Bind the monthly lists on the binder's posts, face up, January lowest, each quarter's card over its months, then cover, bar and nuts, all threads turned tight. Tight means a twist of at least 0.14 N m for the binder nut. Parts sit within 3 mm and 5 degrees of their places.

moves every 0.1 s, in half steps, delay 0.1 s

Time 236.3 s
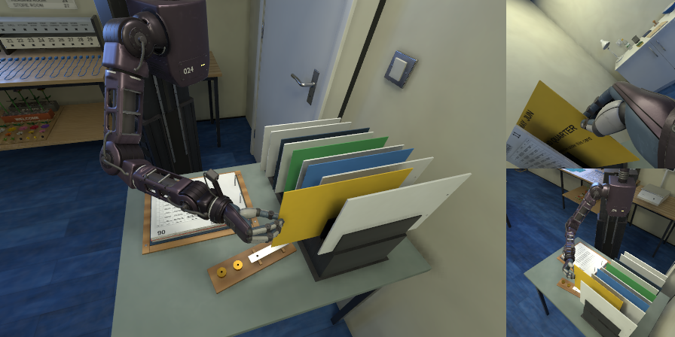C544 R518605320599496516516500401001t512532604i516545606m504546604r489546603l477542591e414612371

R543502512491482481500i501506500m500504501r500506500
R554502512489478476500l500507500
R555502513488476477500i501501500l500503500
R554502512488476477500m499500500
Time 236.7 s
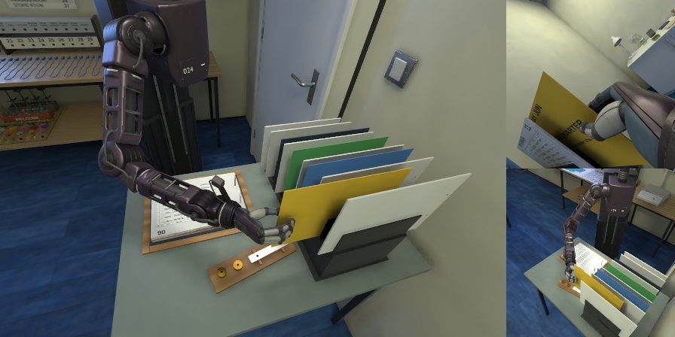C544 R525605322595487527526493404013t512527604i517552605m504552605r489553603l477553591e419607364

R551500513490476478500
R534498513493484486500
hold
hold
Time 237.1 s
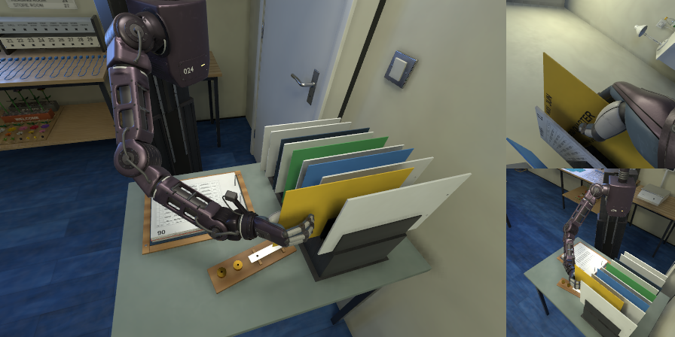C544 R534605324588476542538482409013t512526604i517552605m503552605r489553603l477554592e433601359

hold
hold
R501500503t500505500i500496500m500495500r500494500l500495500
R503500503
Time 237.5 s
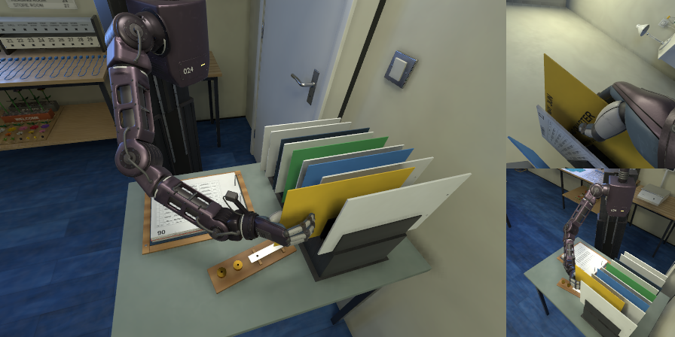C544 R534605324588476542539482410013t512526604i517552605m503552605r489553603l477554592e433601359

R503498503i500496500m500495500r500494499l500495500
R503498503t500504500i500496500m500495500r500493499l500495500
R505498504t500504500i500496500m500495500l500495500
Rt500504500i500496500
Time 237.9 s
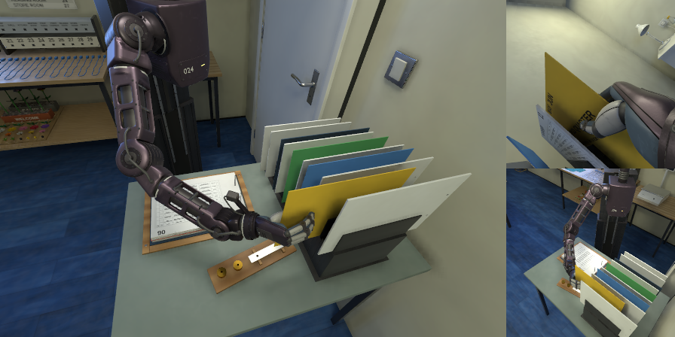C544 R534605324588476542538482410003t512531604i517548605m503546605r489546602l476548592e434601359

R505498504t500499500i500495500m500499500
R497496501t501504499i500498499m501498499r500497500l501496500
R468486493t501510496i500496498m501496498
R434476482t502516494i500495497
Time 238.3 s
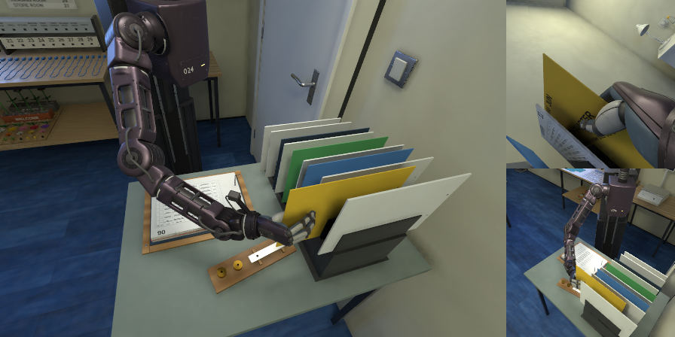C544 R535605325588476542538482409000t512532605i517545606m503544606r489542602l476544592e434601359

R406478476i500494497m500496497r501498499l500499500
R392486473i499493497m500495498r501497499l500499500e408486486
R388492471t501513495
R388496471
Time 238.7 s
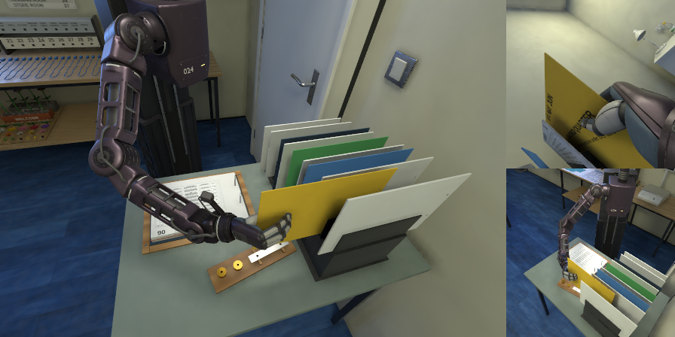C544 R518602320588477542538482409000t513534604i518545605m503543605r489541602l477541592e418599356

R389498469
R388498471
R389498474
R396502483506500501500
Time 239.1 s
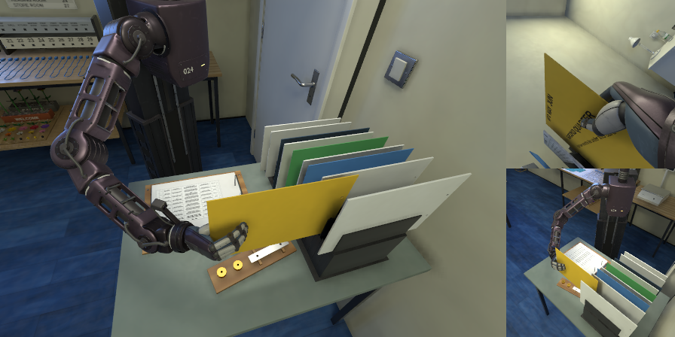C544 R495601313588477542538482409000t513534604i517545605m503543606r489540602l477540592e401593354

R412508501514500504500
R431514524523500508500
R446520544531500509500
R456524557536500511500
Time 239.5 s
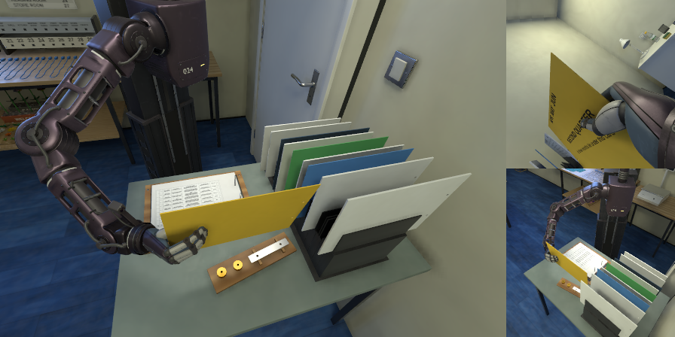C544 R476603312589476539538491408000t513534604i517545605m503542605r490539602l477540592e387585355

R460524561538500512500
R462524562540500513500
R460526561539502510500
R460526563538502512500
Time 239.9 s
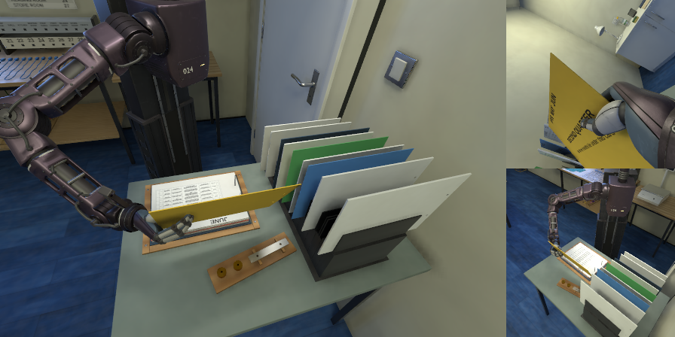C544 R467608324591474532537519409000t513534604i517545605m503542605r490539602l477540592e376574358

R460524561538500512500
R462524562540500513500
R463526560540500513500
R464526558538500512500
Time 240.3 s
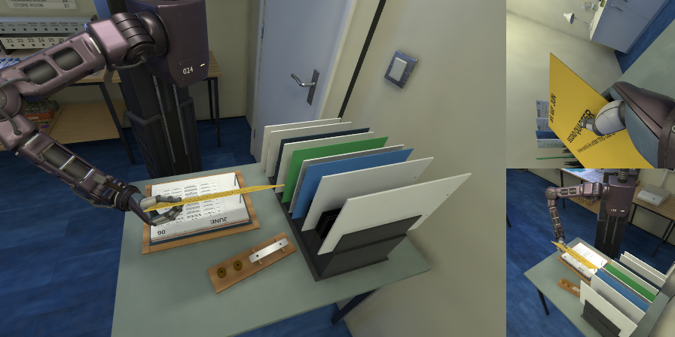C544 R459613336594475523533547418000t513534604i517545605m503542605r490539602l477540592e375561355

R465526555539500510500e527468477
R467526551538500512500
R465526550538500512500
R465528550538502512500
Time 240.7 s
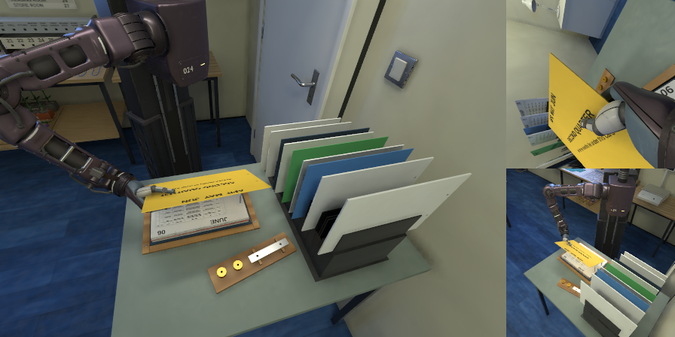C544 R452619347596477516528570434000t513534604i517545605m503542605r490539602l477540592e381553349

R467528551538502512500
R469528552540500513500
R471532546540500513500
R477540538538500512500t500513495
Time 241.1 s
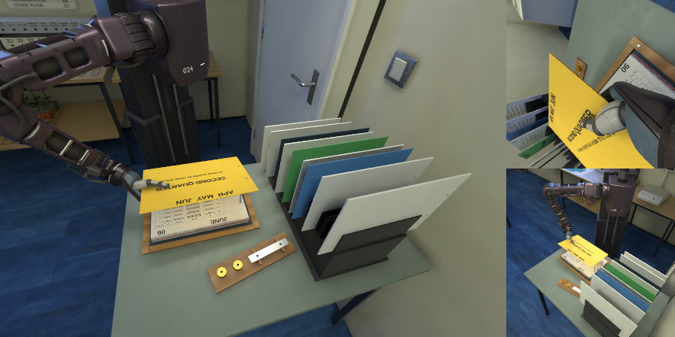C544 R445625357598483509520588456000t513534604i517545605m503542606r490539602l477540592e383551348

R485550524536500511500
R492554514535500511500e462530527
R498538506521500507500e477522518
R502514501507500503500
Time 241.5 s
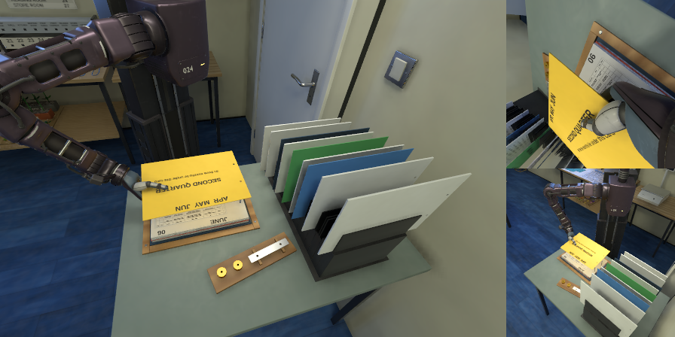C544 R441635362599489505512597481000t513534604i517545605m503542606r490539602l477540592e377556352

R504502500501500503500
hold
hold
R500508500489506500500
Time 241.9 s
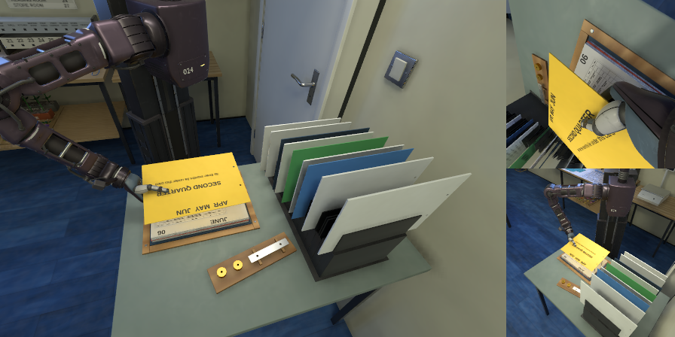C544 R441637362599491504510598485000t513534604i517545605m503542606r490539602l477540592e377557352

R502518501478510499500e463538536
R501514503483508499500
hold
hold
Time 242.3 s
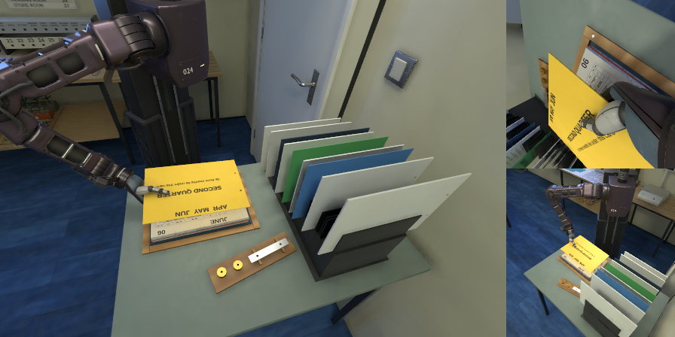C544 R441640362600490501509596474000t513534604i517545605m503542606r490539602l477540592e372561357

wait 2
Rt499513495
R502500501
R503500499
hold
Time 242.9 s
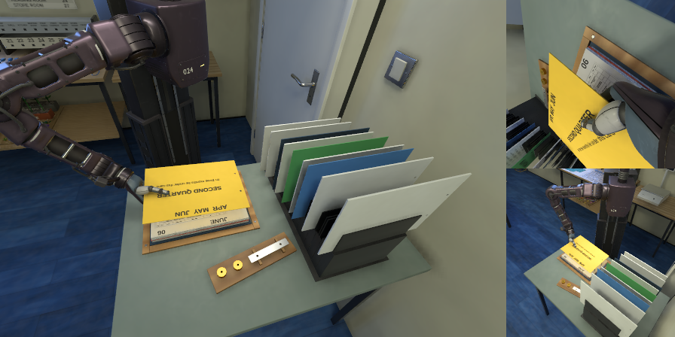C544 R441640362600491501509596474000t512534604i517545605m503542606r490539602l477540592e372562357

hold
hold
R502502501
R501508503
R501512503
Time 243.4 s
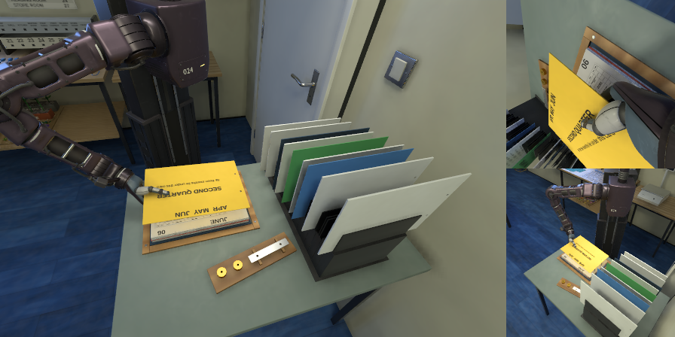C544 R441640362600491501509596474000t512534604i517545605m503542606r490539602l477540592e372562357

R501514503e497516507
R502516501
R504516500
R502510501
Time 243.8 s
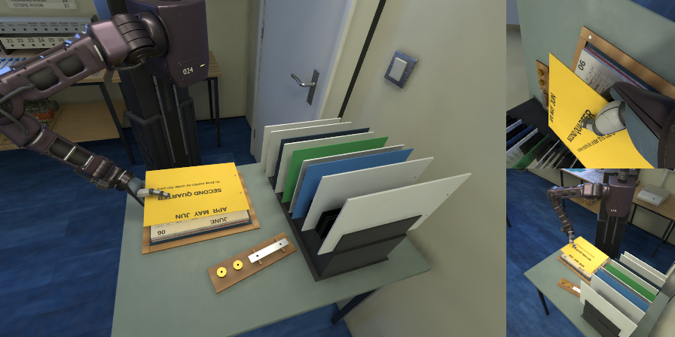C544 R441643362600491501509596474000t512534604i517545605m503542606r490539602l477540592e370565359

hold
R502500501
hold
hold
R490504498503500512500t499507498i500497499m500498499r500499500
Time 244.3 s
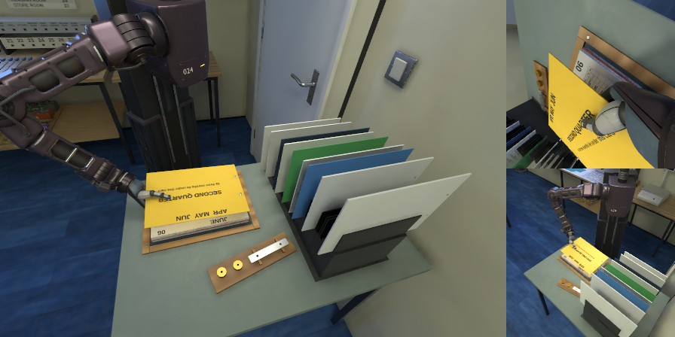C544 R441644362600491501509596474000t512534604i517545605m503542606r490539602l477540592e370566360

R476508494508502527500t499500500i500499500m500499500r500499500
R465508491512502533500t500498500i500502500m500502500r500502500l500502500
R457506488511502531500t501496500i500504500m500504500r500505500l499505500
R454506486505502528500t501494499i500508499m500511500r499514500l500511500
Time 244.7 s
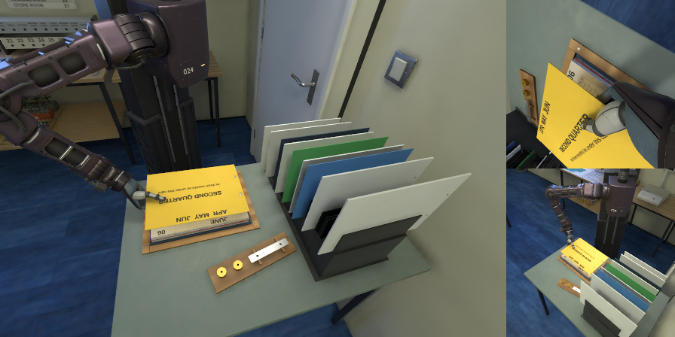C544 R436646360600508500492598480001t512532605i517547605m503544606r489541602l477541592e374560355

R449506487500502526500i500506500m500508499r501510499l500511500e529464473
R447504486498500521500t500497500i501503500r500508500l500507500
R445502485495500515500l500505500
R451492487492500508500r500501500
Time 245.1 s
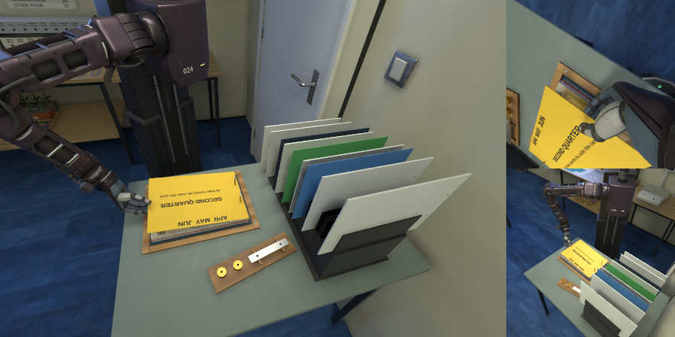C544 R425648357597524499476595480014t513526604i517553605m503553605r489552602l477552592e380552349

R463478490487498501500i500499500
R476460494480496496500
R494444498473494493500
R514436497465492491500
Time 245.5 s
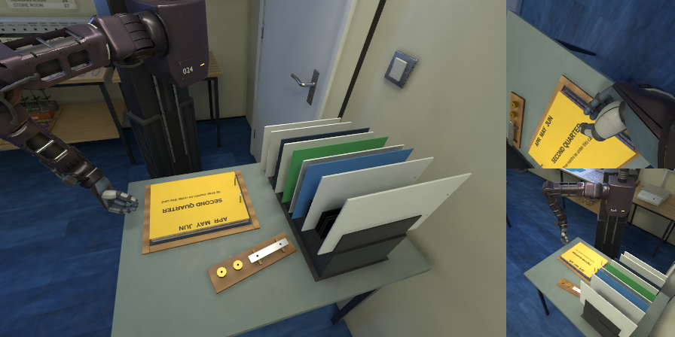C544 R417642355597524498476592470013t513526604i518552605m503553605r490553602l477554592e385548347

R534440497463492490500e501478503
R562452492462492488500
R586464487464492489500
R603474484464490489500
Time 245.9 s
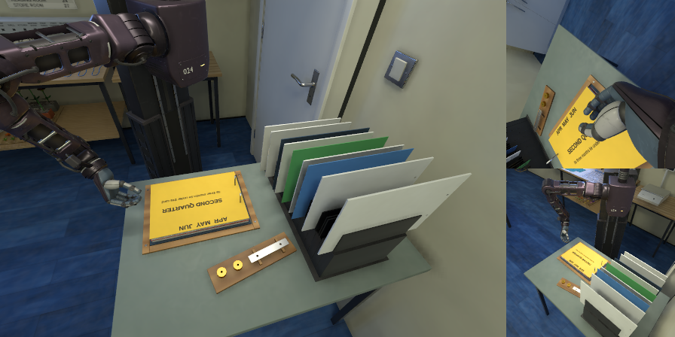C544 R426631353598517498485582446013t513526604i518552605m503553605r490553602l477554592e386544346

R611478481464490489500
R614480480464492489500
R616482478463492490500
R615482480463492490500
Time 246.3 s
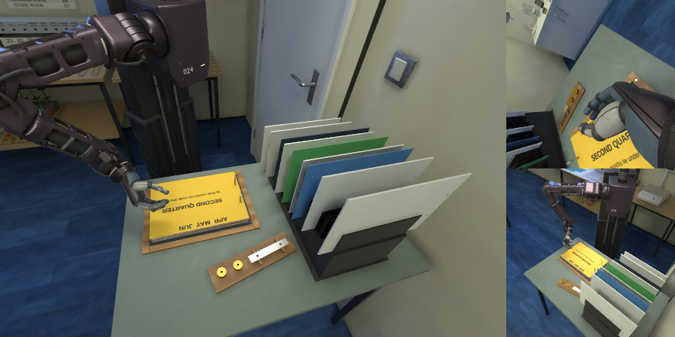C544 R448627349600510501494567426013t513526604i518552605m503553605r490553602l477554592e382549349

R614482480465492491500
R614478480465492491500
R614476484465492491500
R612470488465492491500
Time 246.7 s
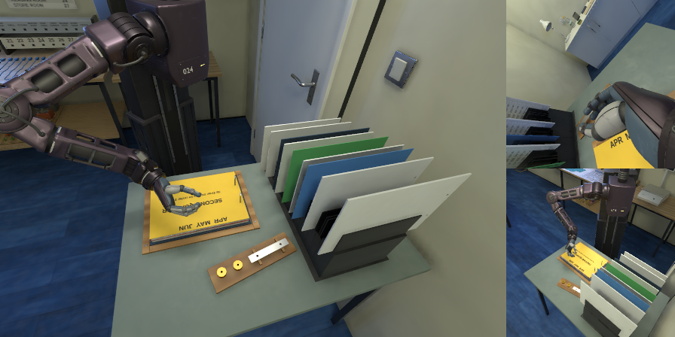C544 R471622345600504505503546411013t513526604i518552605m503553605r490553602l477554592e376569356

R612464494465490491500
R610460498465490491500
R610460502467492490500
R610470508471494492500
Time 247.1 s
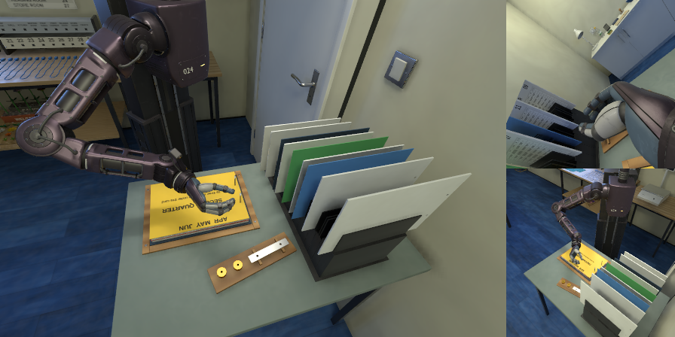C544 R493615343599499511511522403013t513526604i518552605m503553605r490553602l477554592e384588360

R611484515475494493500
R610500524478494495500
R605508528480494496500
R569508521
